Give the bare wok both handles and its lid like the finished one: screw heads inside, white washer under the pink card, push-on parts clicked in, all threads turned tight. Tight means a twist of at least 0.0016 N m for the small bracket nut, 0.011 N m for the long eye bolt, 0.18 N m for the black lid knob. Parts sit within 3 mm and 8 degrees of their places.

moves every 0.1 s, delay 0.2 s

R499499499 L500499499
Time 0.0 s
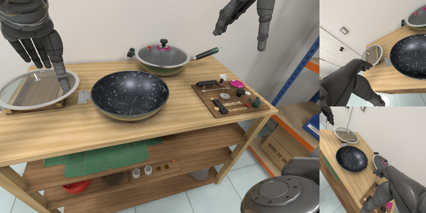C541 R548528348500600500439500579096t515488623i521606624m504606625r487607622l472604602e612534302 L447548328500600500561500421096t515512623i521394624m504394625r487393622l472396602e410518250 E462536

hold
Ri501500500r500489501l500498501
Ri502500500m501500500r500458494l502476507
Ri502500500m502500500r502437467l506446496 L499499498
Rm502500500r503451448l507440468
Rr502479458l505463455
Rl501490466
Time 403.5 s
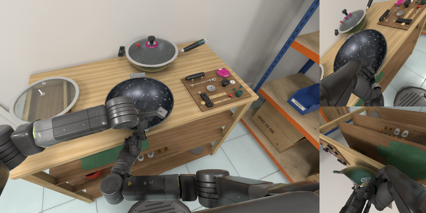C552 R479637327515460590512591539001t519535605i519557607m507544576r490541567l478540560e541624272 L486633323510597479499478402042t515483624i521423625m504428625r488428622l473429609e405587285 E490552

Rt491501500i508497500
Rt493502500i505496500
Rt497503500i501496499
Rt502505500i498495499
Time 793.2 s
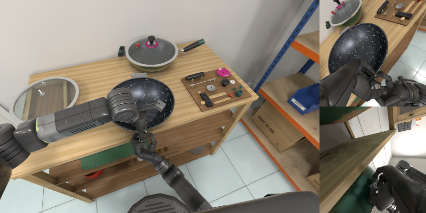C552 R483640327488439578401501486004t515534606i521560608m507544575r490541567l479540560e553630236 L485634323512593466500466406048t515483624i521422625m504417625r488425622l472410609e406587286 E490552

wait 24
R501499501
hold
hold
hold
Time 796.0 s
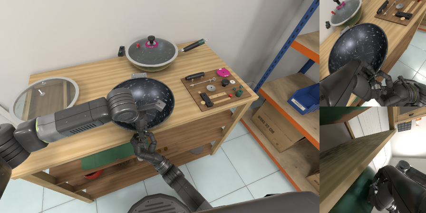C552 R483640328488439578401501486005t517533607i518561608m506543575r490540566l479539560e553630236 L485634323512593466500466406048t515483624i521422625m504417625r488425622l472410609e406587286 E490552

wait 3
Rt500502500i500498500
Rt500505500i500495500
Ri500495500
Ri500495500
Rt500498499i500499499
Rt501499498i501497498m500500498r500501498l500500498
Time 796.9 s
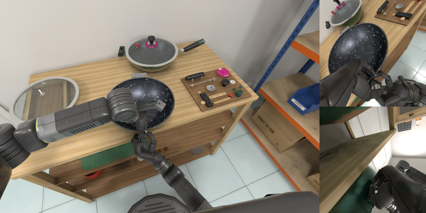C552 R483640328488439578401501486000t517536607i518558609m506543574r490540566l479539560e553630236 L485634323512593466500466406048t515483624i521422625m504417625r488425622l472410609e406587286 E490552

Rm500500497r500500497
Rt500501499i500497499m500500497r500500497l500500497
Rm500500497r500500497
Rt500502500l500501498
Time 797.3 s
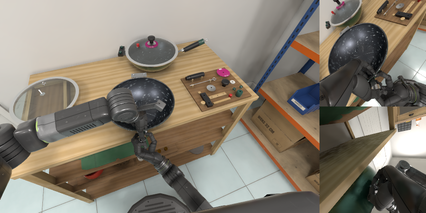C552 R483640328488439578401501486000t518535605i519556607m506543572r490540564l478539558e553630236 L485634323512593466500466406048t515483624i521422625m504417625r488425622l472410609e406587286 E490552

Rm500501498r500501498
hold
Rl501500499
Ri500498499m500500499
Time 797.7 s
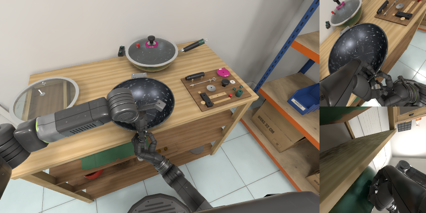C552 R483640328488439578401501486000t518536606i519555607m506544569r490541561l478540556e553630236 L485634323512593466500466406048t515483624i521422625m504417625r488425622l472410609e406587286 E490552

hold
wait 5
Ri500499499m500500501r500500501l500500501
Rt500499500i500504500m500500502r500500502l500500502
Rt500498500i501505500m500500503r500500503
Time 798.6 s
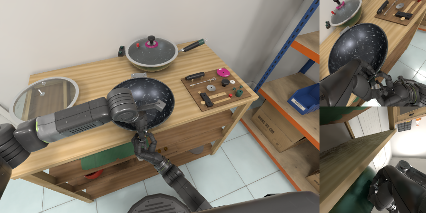C552 R483640328488439578401501486000t518536606i519555607m506544568r491541561l479540555e553630236 L485634323512593466500466406048t515483624i521422625m504417625r488425622l472410609e406587286 E490552

Rt497498500i503504501m500500503r500500503l500500502
Rt494499500i506500500m500500503
Rt492501500i507497500r500500502l501500502
Rt494502500i505496500m500501502
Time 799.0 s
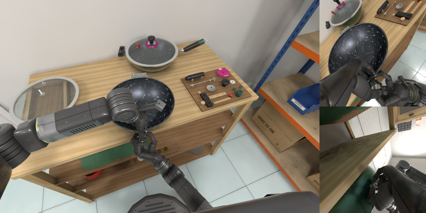C552 R483640328488439578401501486003t516534606i521559608m506544572r491541564l479540557e553630236 L485634323512593466500466406048t515483624i521422625m503417625r488425622l472410609e406587286 E490552

Rt497503500i501496500
Rt502504499i498495499r500500501l500500501
Rt504505499i497495498m500500501
Ri497496499r500500501
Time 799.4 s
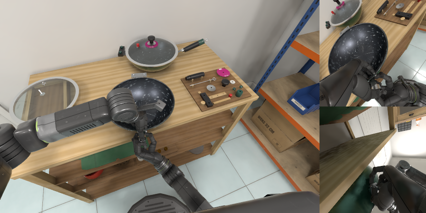C552 R483640328488439578401501486000t509536606i527555608m506545574r491541566l479540559e553630236 L485634323512593466500466406048t515483624i521422625m503417625r488425622l472410609e406587286 E490552

Rt503503499
Rt503502499m500500501r500500501l500500501
Rt504502499i498498499
Rt504502498i497498498
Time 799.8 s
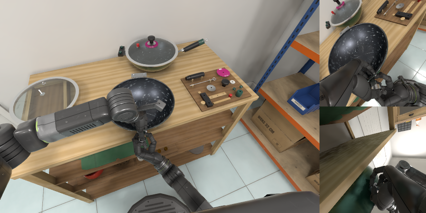C552 R483640328488439578401501486000t512538606i524553608m506545575r491541567l479540560e553630236 L485634323512593466500466406048t515483624i521422625m504417625r488425622l472410609e406587286 E490552

Rt504502498i496498498
Rt504502498
Rt504503498i498498498
Rt503503499
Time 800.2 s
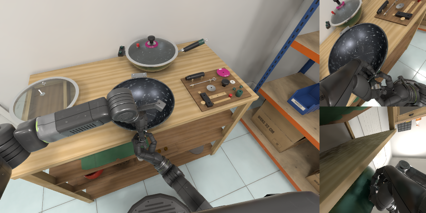C552 R483640328488439579401501486000t516536606i521554608m506545575r491541567l479540561e553630236 L485634323512593466500466406048t515483624i521422625m504417625r488425622l472410609e406587286 E490552

Rt502500500i499501500 Lt499492499
Rt501499500i499504500
Rt501497499i499505500
Rt499498500i501504500
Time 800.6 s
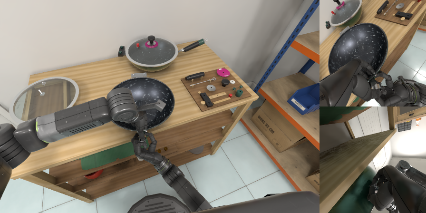C552 R483640328488439578401501486000t518536606i519555607m506545575r491541567l479540561e553630236 L485634323512593466500466406048t515483624i521422625m504417625r488425622l472410609e406587286 E490552

Rt495499500i505501500 Lt500492499
Rt492501500i508498500
Rt491502500i507497500
Rt495502500i503496500
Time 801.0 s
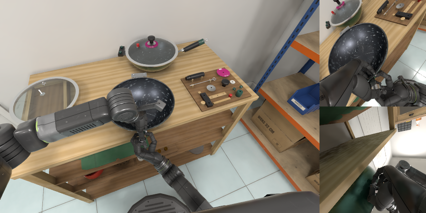C552 R483640328488439578401501486003t516534605i522559607m506545575r491541567l479540561e553630236 L485634323512593466500466406048t515483624i521422625m504417625r488425622l472410609e406587286 E490552

Rt499504500i499495499
Rt504505500i497494499
Rt504505499i497495499
Rt504503499
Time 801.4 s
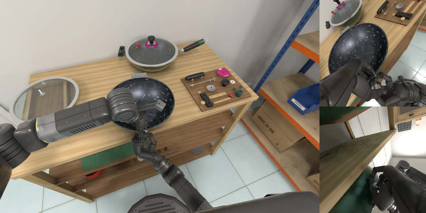C552 R483640328488439578401501486000t510537605i526554607m506545575r491541567l479540561e553630236 L485634323512593466500466406048t515483624i521422625m504417625r488425622l472410609e406587286 E490552

Rt503502499i497498499
Rt503502499
Rt504502498i497498498
Rt504502498i497498498
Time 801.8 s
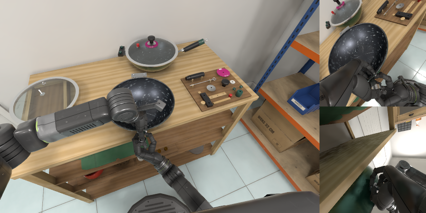C552 R483640328488439578401501486000t512537606i524553608m506545575r491541567l479540561e553630236 L485634323512593466500466406048t515483624i521422625m504417625r488425622l472410609e406587286 E490552

Rt504502498
Rt504503498i498498498
hold
Rt503503499
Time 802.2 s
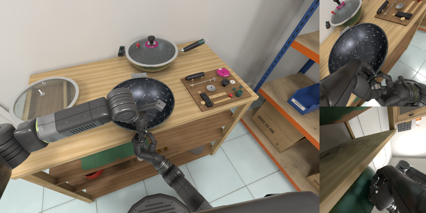C552 R483640328488439578401501486000t516536606i520554608m506545575r491541567l479540561e553630236 L485634323512593466500466406048t515483624i521422625m503417625r488425622l472410609e406587286 E490552

Rt502499500i500502500
Rt501498499i499505500 Lm501504500
Ri500505500
Rt496498500i503503500
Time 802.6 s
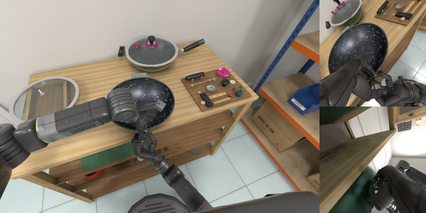C552 R483640328488439578401501486000t519535606i519555607m506545575r491541567l479540561e553630236 L485634323512593466500466406048t515483624i521422625m503417625r488425622l472410609e406587286 E490552

Rt493500500i507499500
Rt491501501i508497501
Rt494502500i505496500
Rt498503500i501496499
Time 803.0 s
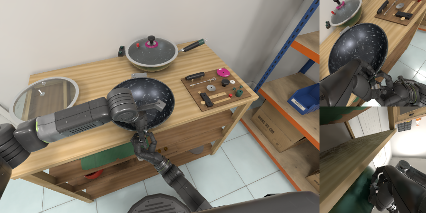C552 R483640328488439578401501486003t513534605i524559607m506545575r491541567l479540561e553630236 L485634323512593466500466406048t515483624i521422625m504417625r488425622l472410609e406587286 E490552

Rt502505500i497495499
Rt504505500i496494499
Ri497496499
Rt503503499
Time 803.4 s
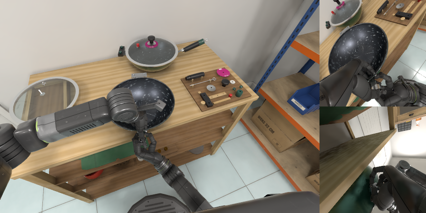C552 R483640328488439578401501486000t511538606i525553607m506545575r491541567l479540561e553630236 L485634323512593466500466406048t515483624i521422625m504417625r488425622l472410609e406587286 E490552

Rt504502498i498498498
Ri497498498
Rt505502498
Ri497498498
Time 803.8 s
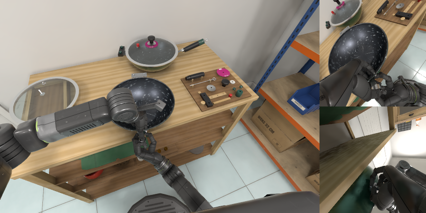C552 R483640328488439578401501486000t513537606i524553608m506545575r491541567l479540561e553630236 L485634323512593466500466406048t515483624i521422625m504417625r488425622l472410609e406587286 E490552

Rt504503499i497498499
hold
Rt503503499
Rt502499500i500501500
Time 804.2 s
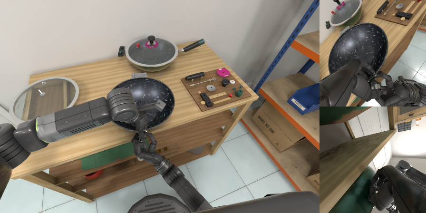C552 R483640327488439578401501486000t516536606i519555608m506545575r491541567l479540561e553630236 L485634323512593466500466406048t515483624i521422625m504417625r488425622l472410609e406587286 E490552

Rt502498499i499504500 Lm500504499
Rt501497499i499505500
Rt498498500i502504500
Rt494500500i506501500
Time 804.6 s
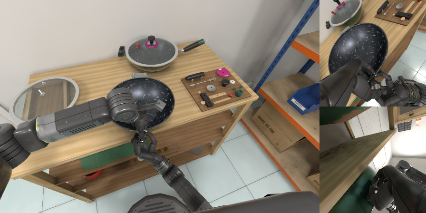C552 R483640328488439578401501486001t519535606i519557608m506545575r491541567l479540561e553630236 L485634323512593466500466406048t515483624i521422625m504417625r488425622l472410609e406587286 E490552

Rt491501500i508498500
Rt492502500i506497500
Rt496502500i502496499
Rt501504500i499495499
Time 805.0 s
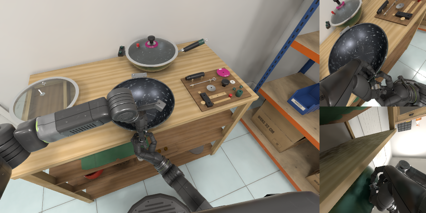C552 R483640328488439578401501486002t511534605i526558608m506545575r491541567l479540561e553630236 L485634323512593466500466406048t515483624i521422625m504417625r488425622l472410609e406587286 E490552

Rt504505499i497494499
Rt504504499i497495499
Lt501492499
Rt503502499i498498499
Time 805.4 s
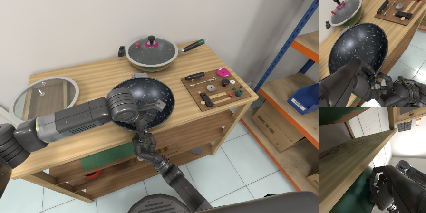C552 R483640328488439578401501486000t511538606i525552607m506545575r491541567l479540561e553630236 L485634323512593466500466406048t515483624i521422625m504417625r488425622l472410609e406587286 E490552

Rt503502499i497498499
Rt504502499
Rt504502498i497498498 Lt500492499
Rt504503498i497498498
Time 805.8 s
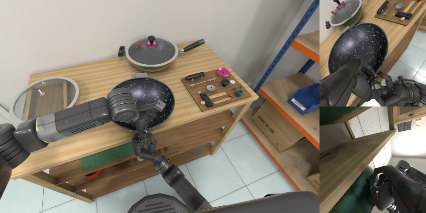C552 R483640328488439578401501486000t513537606i523553608m506545575r491541567l479540561e553630236 L485634323512593466500466406048t515483624i521422625m504417625r488425621l472410609e406587286 E490552

Rt504503498
hold
Rt502500500i499500500
Rt502499500i499503500
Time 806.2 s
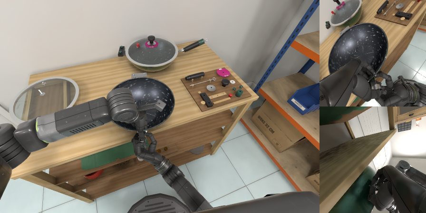C552 R483640328488439578401501486000t517536606i520554608m506545575r491541567l479540561e553630236 L485634323512593466500466406048t515483624i521422625m504417625r488425621l472410609e406587286 E490552

Rt502498499i499505500
Rt499498499i500504500
Rt495499500i504502500
Rt492500500i507499500
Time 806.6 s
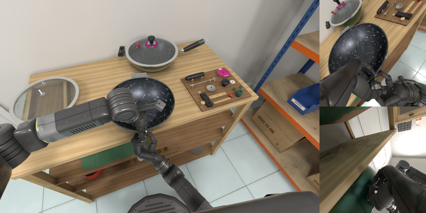C552 R483640328488439578401501486002t519535605i519558608m506545575r491541567l479540561e553630236 L485634323512593466500466406048t515483624i521422625m504417625r488425621l472410609e406587286 E490552

Rt491501501i508497500
Rt494502500i504496499
Rt499503500i500496499
Rt503505499i497495499
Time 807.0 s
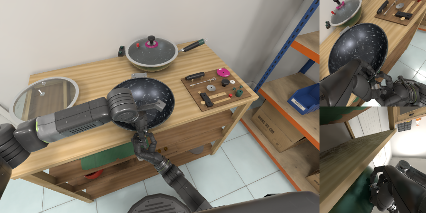C552 R483640328488439578401501486001t510535606i527557608m506545575r491541567l479540561e553630236 L485634323512593466500466406048t515483624i521422625m504417625r488425621l472410609e406587286 E490552

Rt504505499i496495499
hold
Rt503502499
Rt503502499i498498499
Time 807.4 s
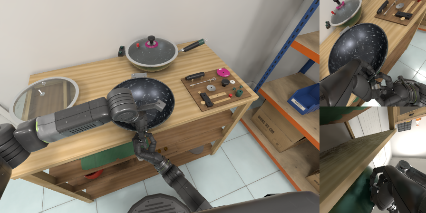C552 R483640328488439578401501486000t511538606i524553607m506545575r491541567l479540561e553630236 L485634323512593466500466406048t515483624i521422625m504417625r488425621l472410609e406587286 E490552

Rt504502499 Lm499503500
Rt504502498i497498498
Rt504502498i497498498
Rt504503498
